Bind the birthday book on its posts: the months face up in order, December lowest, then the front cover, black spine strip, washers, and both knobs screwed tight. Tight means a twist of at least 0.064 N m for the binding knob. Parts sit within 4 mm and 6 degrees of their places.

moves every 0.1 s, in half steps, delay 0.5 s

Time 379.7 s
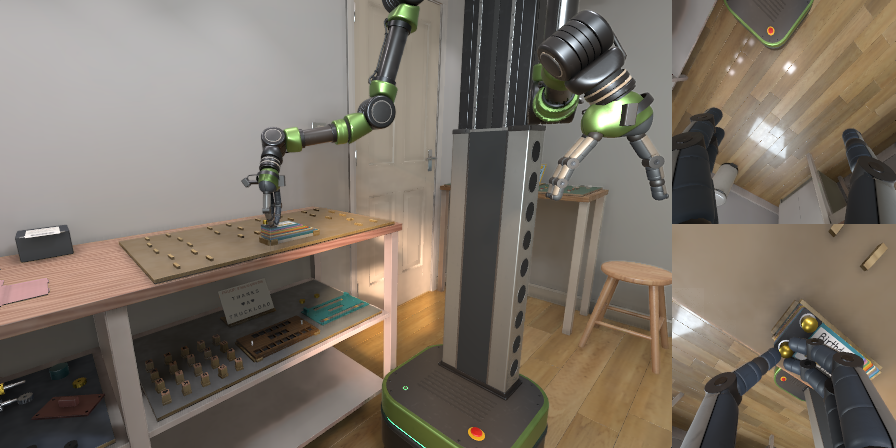C513 R449550494500600500511500599000t500490645i512514647m488501643e531472534 L608518385500600500597500475126t500575645i512426647m488426647e631475465

R503500503500570500500t500529481i500471484m500488492
R505502504500574500500t500527483i500471484
R507506503500576500500t500521487i500487493m500490495
R507506503500574500500t500518490i500491495m500493496
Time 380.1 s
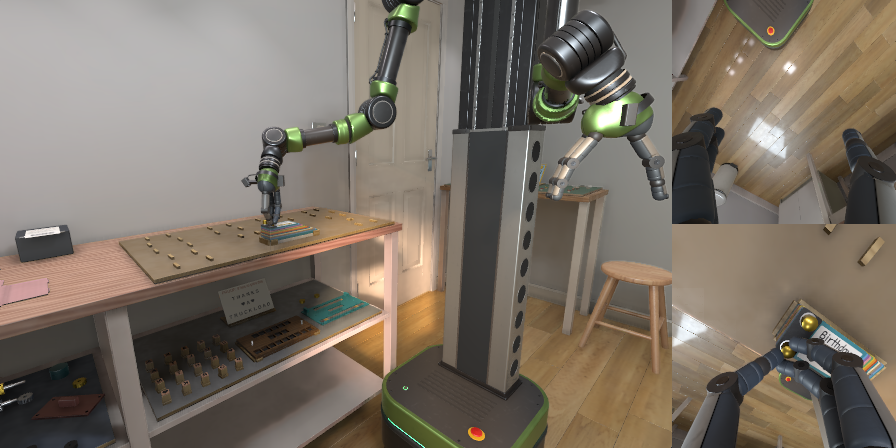C513 R448550494500600500524500597000t500491644i512514647m488497642e533473535 L608518385500600500597500475126t500575645i512426647m488426647e631475465

R507506503500564500500t500514493i500494498m500495498
R507506503500548500500t500510495i500497499m500497499
R507506503500530500500t500492504i500504505m500506505
Rt500496503i500506504m500506504
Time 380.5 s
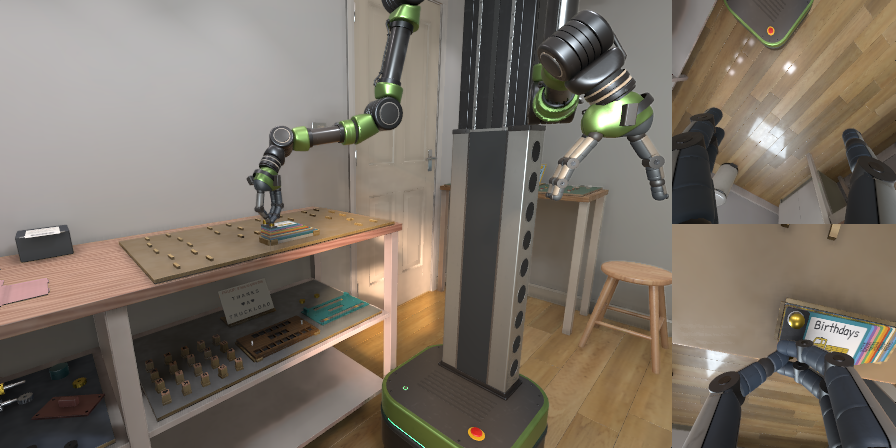C513 R447549494500600500563500578000t500497641i512501642m488497641e538474535 L607519385500600500597500475126t500575645i512426647m488426647e631475465

Rt500500501i500505503m500504503
Rt500503499i500504502m500501501
Rt500504499
hold
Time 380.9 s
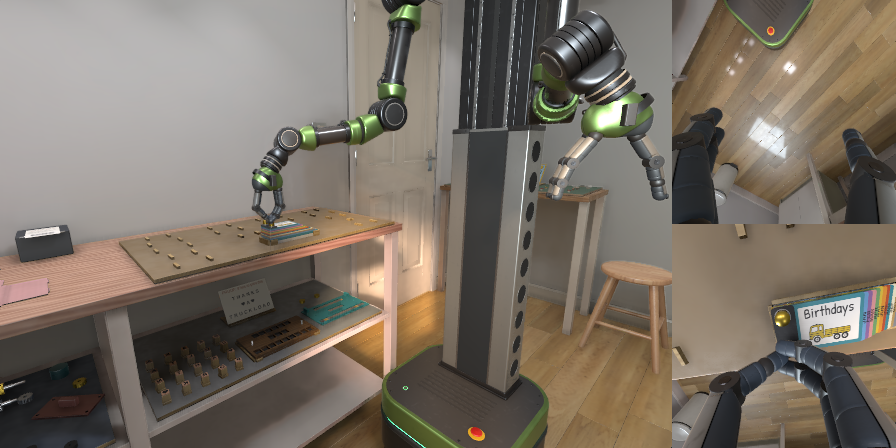C513 R447549494499600500584501555000t500495643i512500642m488499643e541474535 L608519385500600500597500475126t500575645i512426647m488426647e631475465

hold
R507506503501498498500
R507506503501488498500
R507504503501478498500
R509504504501470498500i500503502
R509504504501468498500
R507506503501476498500
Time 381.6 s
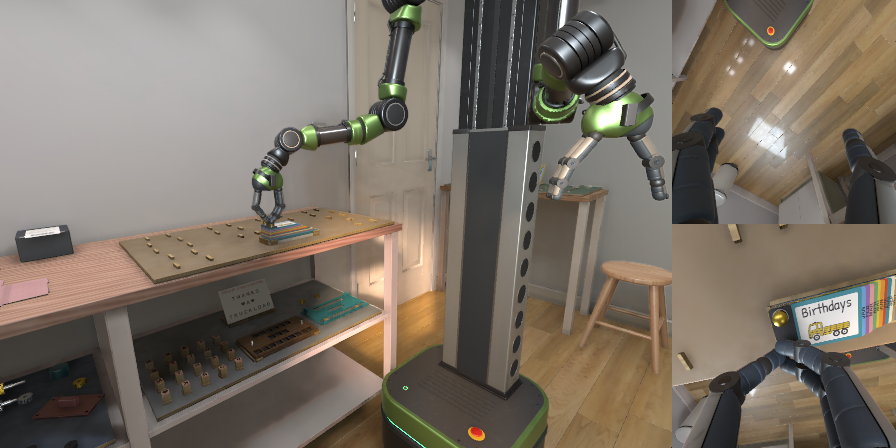C513 R447549494499600500585501553000t500493644i512500643m488501645e541474535 L608519385500600500597500475126t500575645i512426647m488426647e631475465

R507506503t500503499i500503502
R507506503501492498500t500500499i500506502m500505501
R507506503499492497500t500494501i500511503m500511502
R507506503499492497500t500491501i500515503m500515502
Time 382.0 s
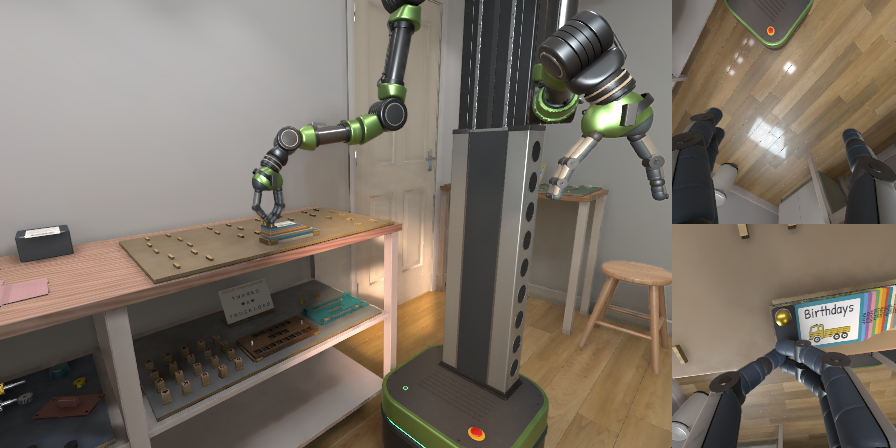C513 R447549494499600500577501563000t500493644i512500643m488501645e540474536 L608518385500600500597500475126t500575645i512426647m488426647e631475465

Ri500516504m500515503
Ri500518505m500516504
Rt500498500i500520506m500512503
Ri500521507m500504501
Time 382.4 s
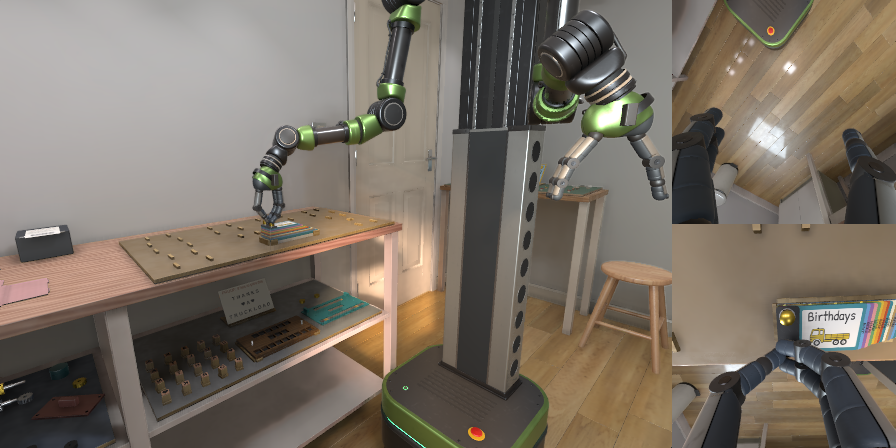C513 R447549494499600500572500570000t500492644i512500643m488501644e539474535 L608518385500600500597500475126t500575645i512426647m488426647e631475465

Ri500523507m500498500
Ri500524507
R509506504i500525507m500497499
Ri500526507
